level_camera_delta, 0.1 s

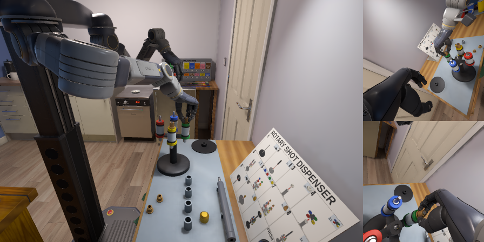R 19 312 702, 5 100 2, 78 -5 62, 9, tips 14 32 124, 24 57 124, 5 56 123, -10 43 56, -22 42 51. L -43 191 938, 1 100 0, -80 1 59, 44, tips 15 -17 124, 24 -76 125, 6 -76 125, -10 -40 66, -22 -39 59. Base. Camera 565, 0 42 91, 100 0 0

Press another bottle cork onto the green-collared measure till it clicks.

R497514498499500502491t503517495i499495498m500493499r500500499l500500500 L502500500500500500500t500500500i500500500m500500500r500500500l501500499 B500500500
